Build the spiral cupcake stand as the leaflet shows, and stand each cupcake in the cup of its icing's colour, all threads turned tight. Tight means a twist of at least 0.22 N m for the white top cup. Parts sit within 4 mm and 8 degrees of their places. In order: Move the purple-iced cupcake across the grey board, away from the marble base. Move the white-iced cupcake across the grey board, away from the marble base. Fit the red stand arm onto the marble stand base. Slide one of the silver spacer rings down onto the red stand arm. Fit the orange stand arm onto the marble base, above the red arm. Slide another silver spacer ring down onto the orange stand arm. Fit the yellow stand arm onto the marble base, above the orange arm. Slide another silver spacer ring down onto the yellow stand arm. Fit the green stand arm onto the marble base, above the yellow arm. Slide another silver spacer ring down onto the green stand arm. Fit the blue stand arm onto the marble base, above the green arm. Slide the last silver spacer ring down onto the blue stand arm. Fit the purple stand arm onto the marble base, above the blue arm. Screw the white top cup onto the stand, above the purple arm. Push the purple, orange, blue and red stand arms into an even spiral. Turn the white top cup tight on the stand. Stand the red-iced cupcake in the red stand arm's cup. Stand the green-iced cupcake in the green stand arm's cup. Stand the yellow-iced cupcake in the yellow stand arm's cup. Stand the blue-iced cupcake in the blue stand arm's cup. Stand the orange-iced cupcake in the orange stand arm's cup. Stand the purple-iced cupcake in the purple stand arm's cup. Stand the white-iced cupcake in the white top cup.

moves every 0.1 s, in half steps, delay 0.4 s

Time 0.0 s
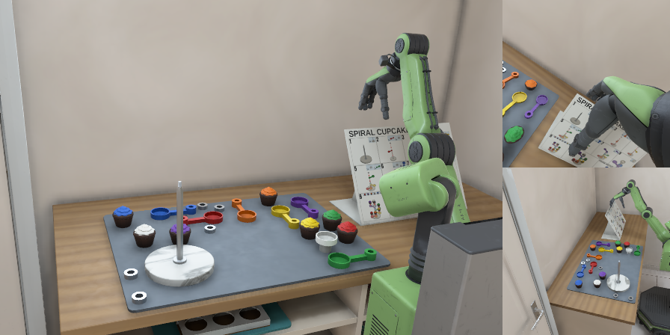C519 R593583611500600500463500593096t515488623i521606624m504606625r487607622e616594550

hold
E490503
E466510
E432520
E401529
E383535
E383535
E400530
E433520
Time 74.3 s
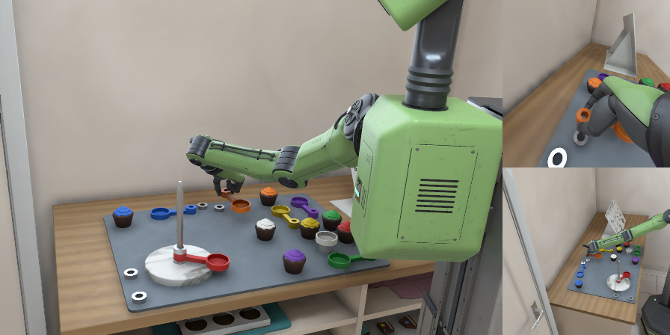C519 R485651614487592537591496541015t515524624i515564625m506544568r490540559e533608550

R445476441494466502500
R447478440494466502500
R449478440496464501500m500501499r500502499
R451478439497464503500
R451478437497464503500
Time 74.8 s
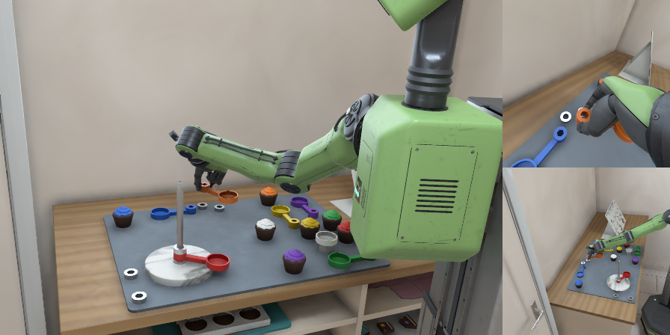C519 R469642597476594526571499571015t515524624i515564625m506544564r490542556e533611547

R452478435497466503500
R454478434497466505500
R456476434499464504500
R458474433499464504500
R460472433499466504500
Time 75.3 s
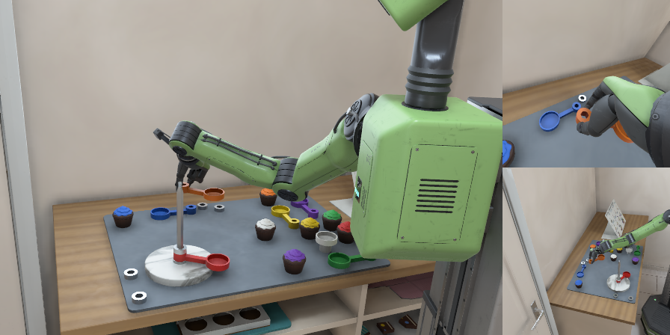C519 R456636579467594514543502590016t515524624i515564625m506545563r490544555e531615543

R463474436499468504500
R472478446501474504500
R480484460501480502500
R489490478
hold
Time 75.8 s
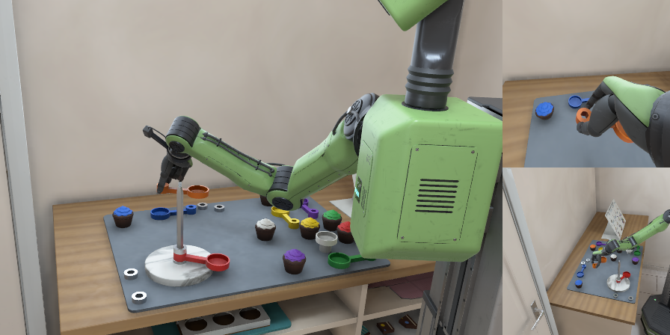C519 R446630563461592503516503599016t515524624i515564625m506545563r490544555e527619537

R498500499500500500500
hold
R500500500 B499500499
B496500491
B490500476
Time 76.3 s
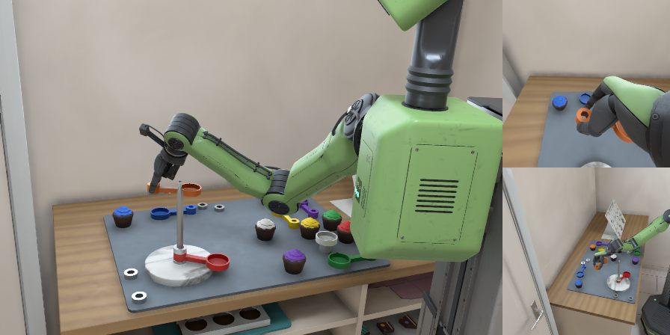C519 R443627558460592500506503600016t515524624i515564625m506545563r490544555e525620535

R505498503 B482501458
B476501444
R509496501 B472502437
R504498498 B471502434
B472502437
B475501445
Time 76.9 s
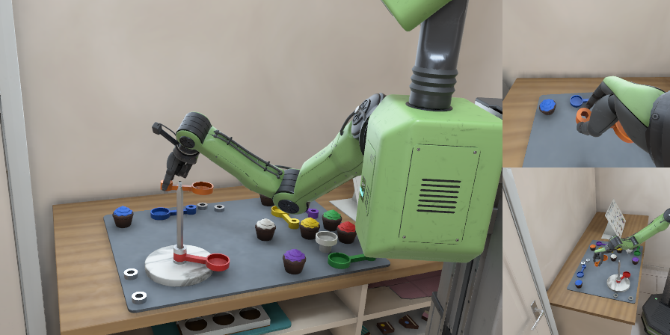C519 R459628570461592503516503599016t515524624i515564625m506545563r490544555e543619541

B480501456
R497500499 B487500469
B494500486
R493502498
hold
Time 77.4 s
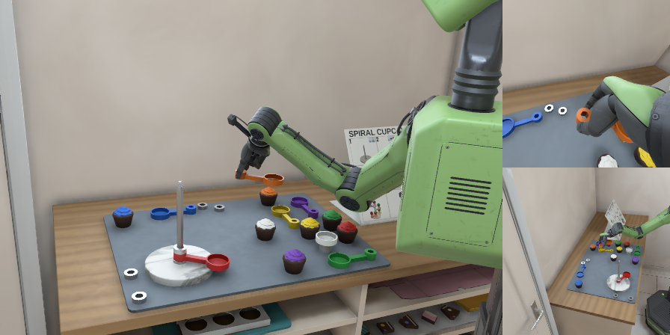C519 R507627592462592512538503593016t515524624i515564625m506545563r490544555e580620545

hold
hold
R503498500
hold
hold
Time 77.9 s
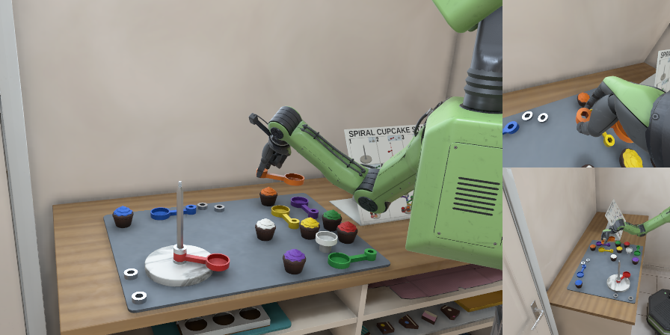C519 R514628595463592513541503591016t515524624i515564625m506545563r490544555e584620545

hold
hold
R486492485500490500500
R469484466500480500500
R454476449501472502500
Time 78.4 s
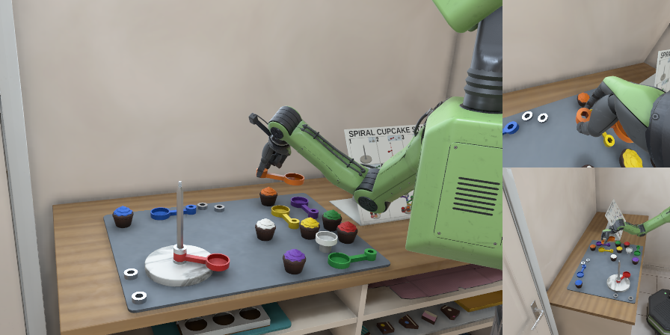C519 R515628595463592514541503591016t515524624i515564625m506545563r490544555e584620545

R445472439501466502500
R440466433501464502500
R440464430500464503500
R438464427501464504500
R437464425502462503500
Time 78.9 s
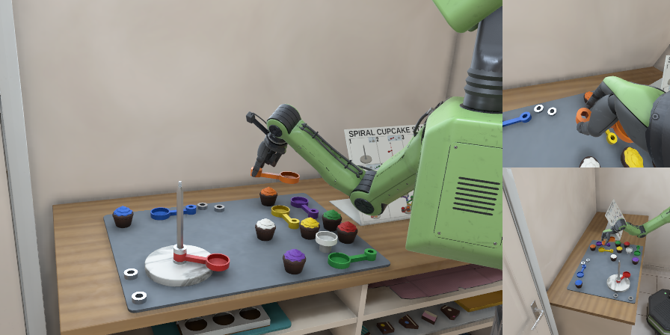C519 R508624587461592508526503597016t515524624i515564625m506545563r490544555e578621541

R438464424502462503500
R440464423502464503500
R439466421501464502500
R439470418501464502500
R439474415501464502500
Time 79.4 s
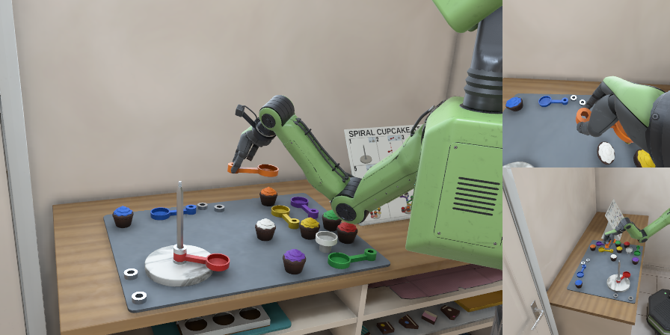C519 R490613565458590494488501599016t515524624i515564625m506545563r490544555e564623532

R441476414501462502500
R444482415502464499500
R448488417500466497500
R457494430500472500500
R470498447500480500500
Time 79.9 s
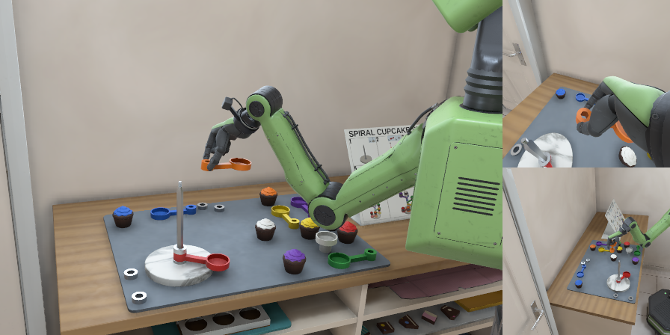C519 R475606545460590482458500591016t515524624i515564625m506545563r490544555e548620518

R486498471500490500500t503523493i503481494
R496500491500496500500
hold
R500500500i503479493
hold
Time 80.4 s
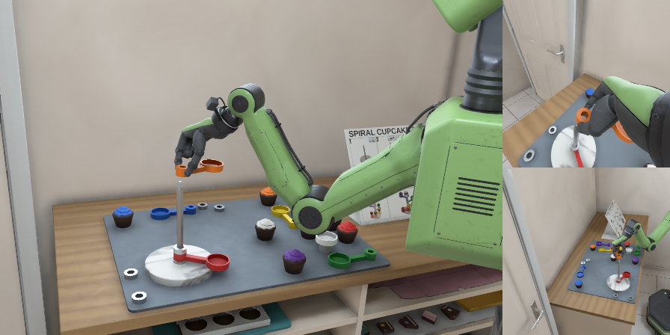C519 R464604527468591473436500577016t515524624i515564625m506545563r490544555e540617507

hold
hold
R502502499
R503506498
R502512499
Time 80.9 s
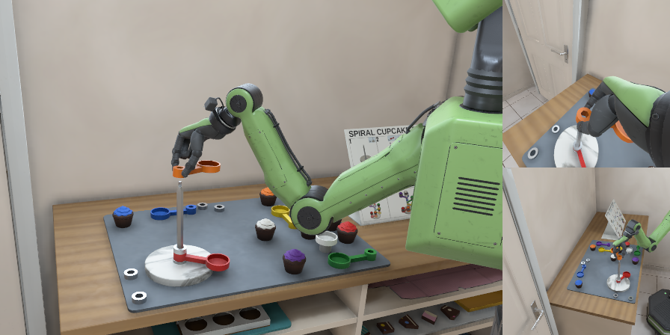C519 R464604527468591473435500576015t515525624i515565626m506545563r490544555e540617507

R500518500
R500524500
R502528499
R500528500
R500528500
R500540500
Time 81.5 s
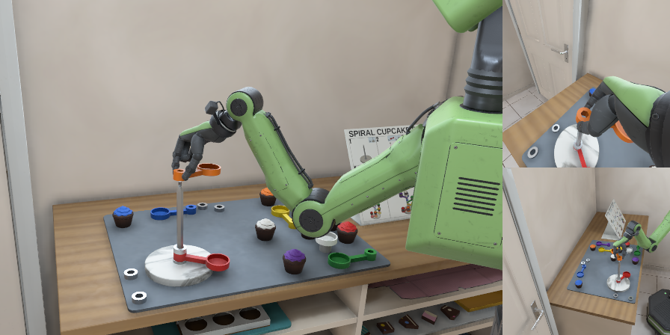C519 R464607526468591473435500576015t515525624i515565626m506545563r490544555e542620506

R500552500
R500560500t501521494i504478493
R502560499
R502560499
R500560500
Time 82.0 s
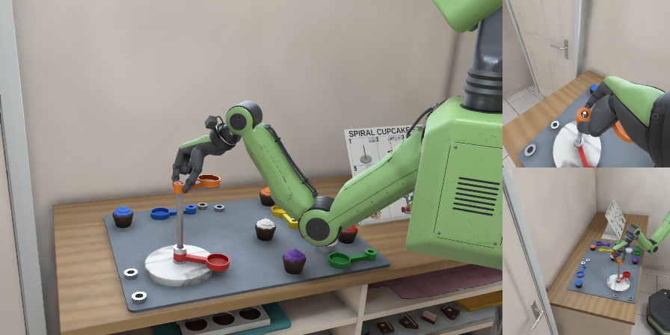C519 R464617526468591473435500576015t515525624i515565626m506545563r490544555e547625504

R500560500
R500558500
R500558500
R500558500
R503546500
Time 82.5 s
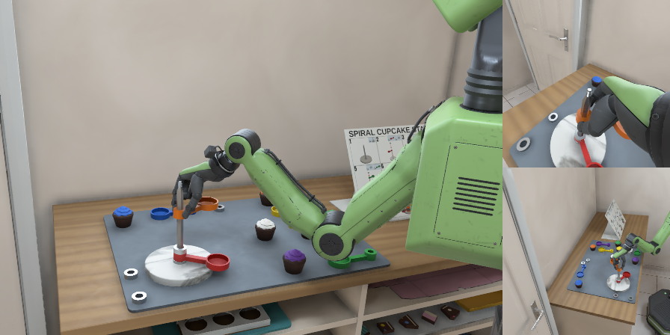C519 R464635526468591472435500576015t514525624i516566626m506545563r490544555e555632501

R503532500
R500522500
R500514500
R500508500t503521494
hold
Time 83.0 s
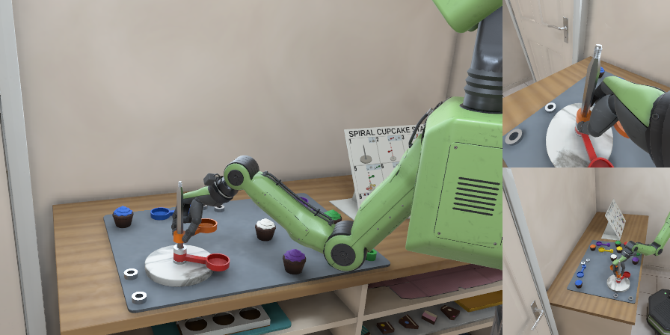C519 R464647526468591473435500576015t514526624i516566626m506545563r490544555e560636500

hold
hold
Rt502511498i501489497
Rt499500500i500499500
Rt500499500i500501500
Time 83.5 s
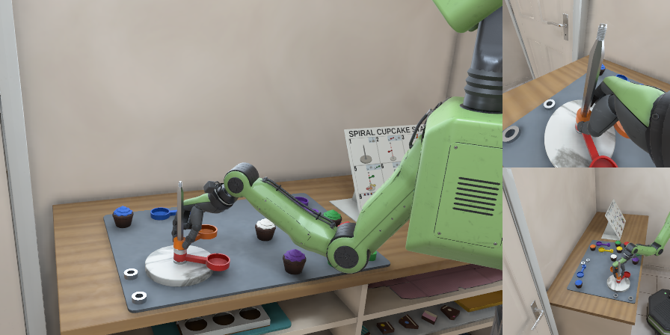C519 R464650526468591473435500576015t515525624i516565626m506545563r490544555e561636499

Rt500498500i500503500
Rt500497500i500504500
Rt500492500i500510500m500499503r500499503
Rt500488500i500513499m500499506r500497506
Rt500492500i499510499r500497507
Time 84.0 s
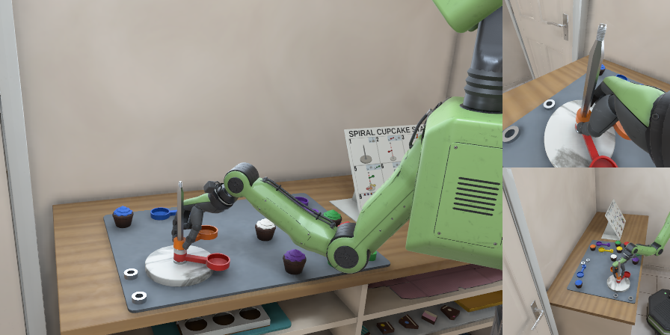C519 R464650526468591473435500576018t515523624i516568626m506545563r490544555e561636499

Rt500497500i499505499m500500506r500498506
Rm500500506r500499505
R506492508502502499500
R516480525500506497500i500499500r500500502
R528468547502512496500
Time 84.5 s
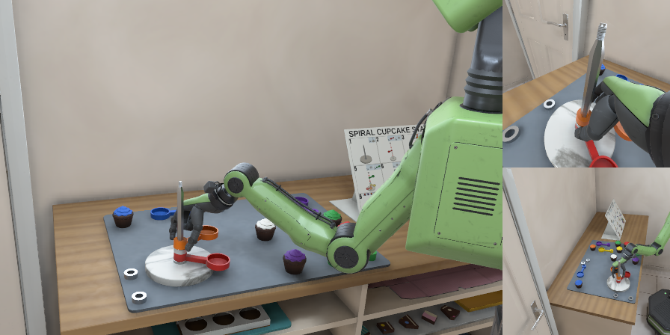C519 R464650526468591473435500576035t515513624i515581625m506544569r490540562e561636499

R531462569504518495500
R529466586504522495500
R521476599504524495500
R515490606504526495500
R509502608502526496500
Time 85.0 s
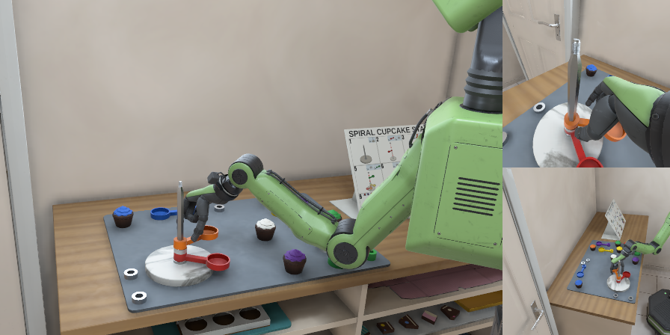C519 R470643538468592478444500583034t515513624i515580625m506544574r490540566e562635506

R506510608502524499500
R507514607503524500500
R510518607501524502500
R513520608501524502500
R519524606502524503500
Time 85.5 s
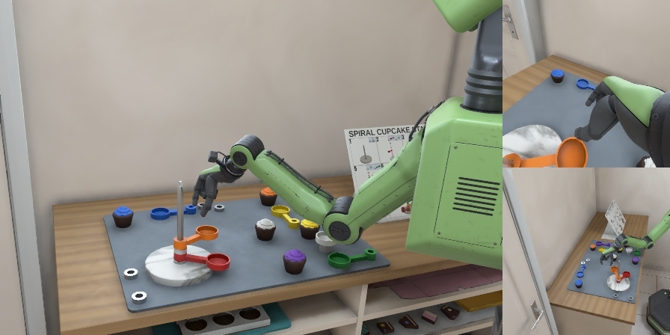C519 R473642564467594487463500593034t515513624i515580625m506544574r490540566e561627522

R525524606501524504500
R529522603499524506500
R534522599499524506500
R537518587500522507500
R533512568500520507500
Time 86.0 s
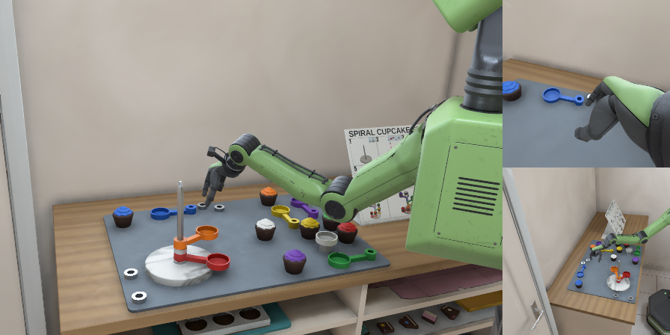C519 R476648593463593495485499599034t515513624i515580625m506544574r490540566e561619534

R524506542499512506500
R510500517
R505498504500502500500
hold
R502500499
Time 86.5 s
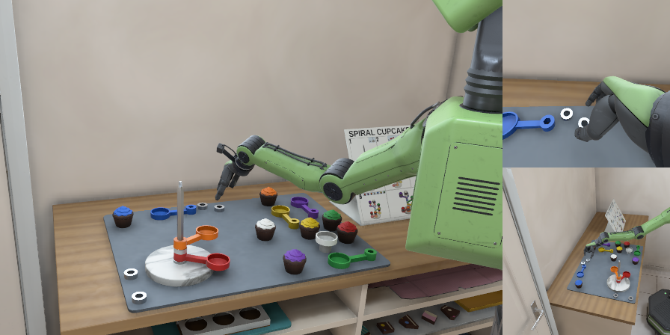C519 R483652614458591501503500600034t515513624i515580625m506544574r490540566e561612541

R500504500
R499516498e500516500
R499528498e500532500
R499532498e500534500
R500518500e500520500
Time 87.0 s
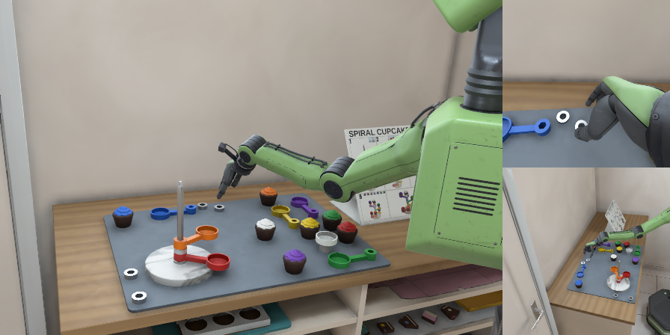C519 R484653614458591501504500600034t515513624i515580625m506544574r490540566e562612541

hold
hold
hold
hold
hold
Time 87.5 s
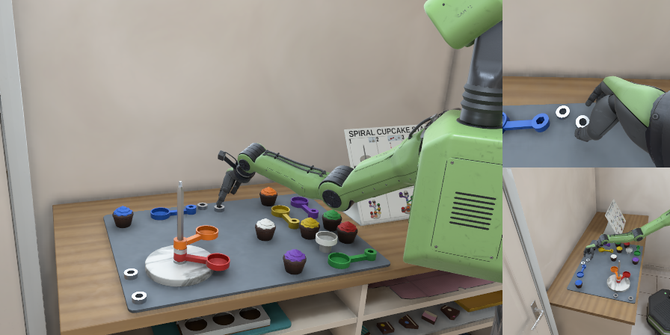C519 R484658614458591501504500600034t515513624i515580625m506544574r490540566e562618541

R500516500500498500500t500505500i500495500
R500532500500496500500
R499534498i500495500
R500526500500498500500t500504500i500495500
R500516500t500504500i500495500
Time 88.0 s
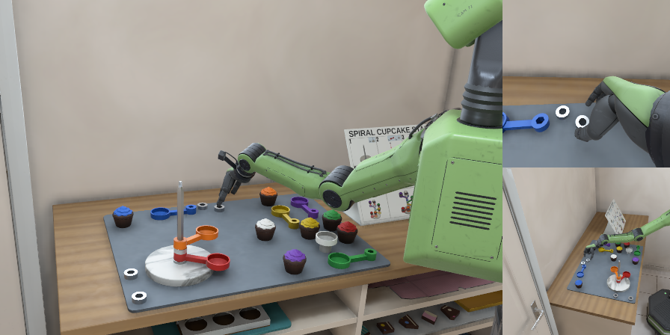C519 R484659614458591501503500600033t515514624i515579625m506544574r490540566e562618541

R502508499t500504500i500495500
Rt500504500i500495500
Rt500505500i500495500
Rt500505500i500495500
Rt500506500i500495500
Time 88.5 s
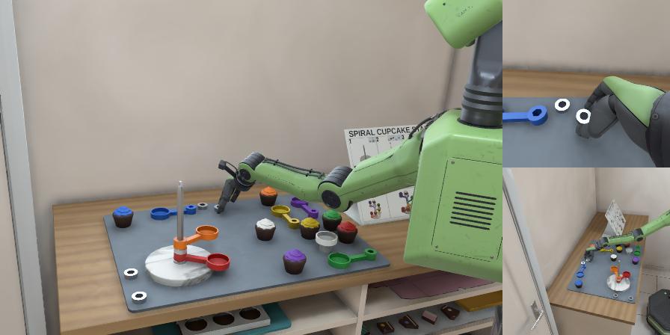C519 R484665614458591501502500600023t515520624i515571625m507544574r490540566e561618541

Rt500506500i500495500
Rt500505499i500497499
R500500500t500510498i501492498m500500499r500500499
R494478499502498499500t501516496i502488496m500500497r500500497
R489450498t501513497
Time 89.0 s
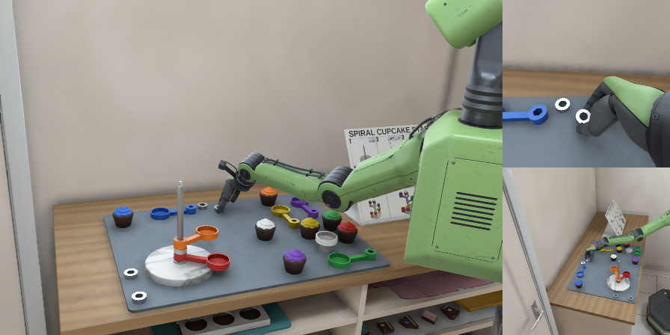C519 R484665614458591500502500600018t515522625i515566626m507544574r490540566e561618541

R486422495502500499500t501508498i501493498m500500497r500500497
R487406490500500497500t501506499i501494499m500500497r500500497
R488398487m500500497
R489400486t500506499m500500497r500500497
R491402484499500498500m500500497r500501498
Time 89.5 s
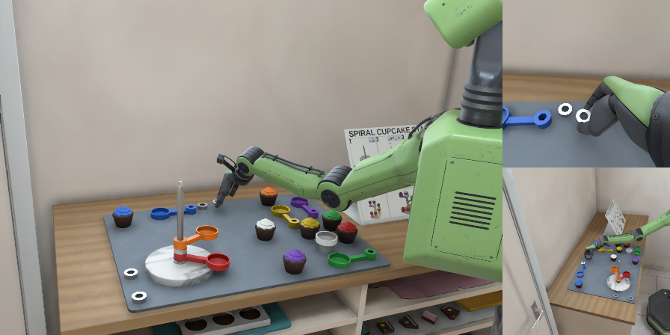C519 R482656613458591501501500600016t515524624i515565625m507544571r490540563e560617541

R494408482498498497500
R497424482498500497500
R498446487496500498500r500501499
R498472491
hold
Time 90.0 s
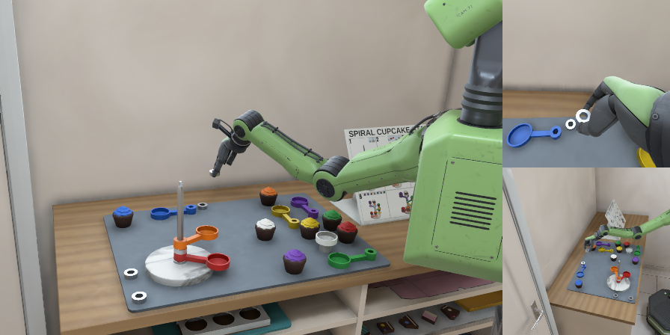C519 R480629609460592500500500600017t515523625i515566626m507544566r490541559e557610543

R500500500
hold
B499500501
B492500508
B480500522
R502496496 B466499538
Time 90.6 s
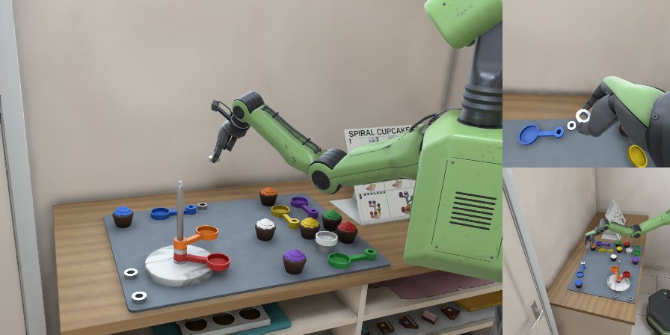C519 R480622607461592498500502600017t515523625i515566626m507544566r490542558e555607544

R504492492 B454498551
R505494492 B445497559
B441497564
B440497565
R499500503 B444497562
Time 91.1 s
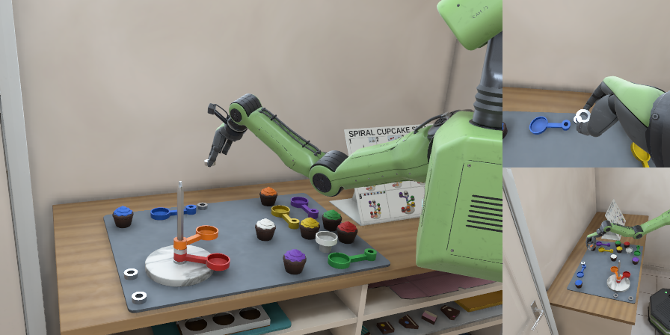C519 R474622589461592494490502599017t515523624i515566626m507544566r490542558e556607534

B450497555
B461498543
B474499527
R497504503 B488499512
R495506505
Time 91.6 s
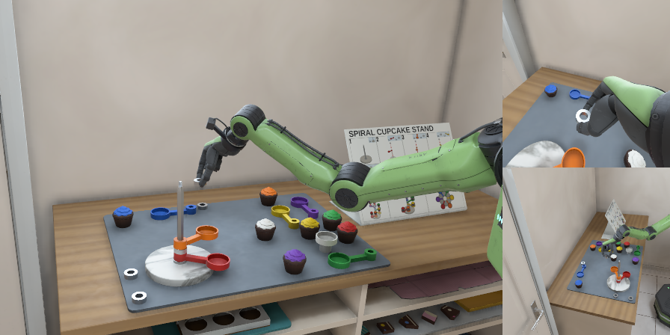C519 R473622551463592486469502595017t515523625i515566626m507544566r490542558e565607513

hold
hold
hold
R504496499
hold
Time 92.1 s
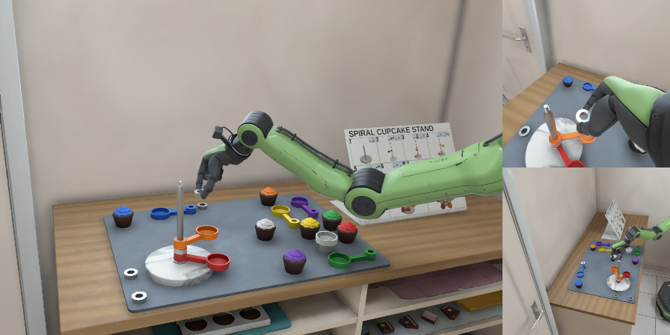C519 R475622539464592484462502593017t515523624i515566626m507544566r490542558e568607509

hold
R495474497500498500500 B500500500
R490444492500494498500
R482424484500490498500
R476426477500486500500
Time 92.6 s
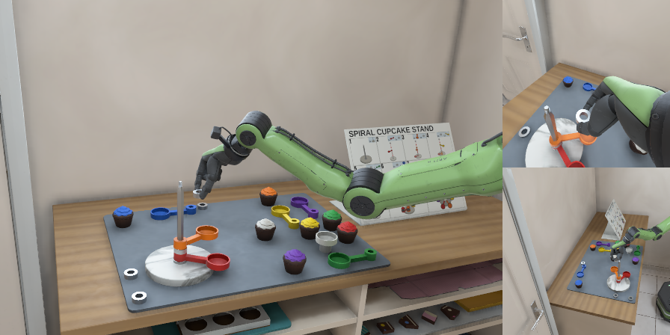C519 R475622539464592484462502593017t515523624i515566626m507544566r490542558e568607509

R471446468500486502500
R470468462499488504500
R471488460500490506500
R476500461501490506500
R487504474501494504500
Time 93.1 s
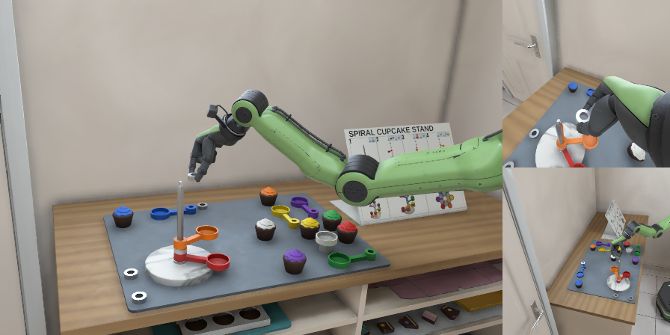C519 R470606535466592481455502589017t515523624i515566626m507544566r490542558e561596506

R495502489
hold
hold
hold
hold
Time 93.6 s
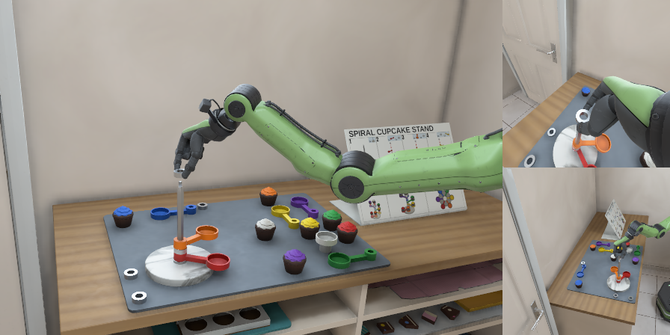C519 R464604527464591478447500585017t515523624i515566626m507544566r490542558e559596502

R500498500
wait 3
R500512500
R502524501500502500500
R502528501
R500526500
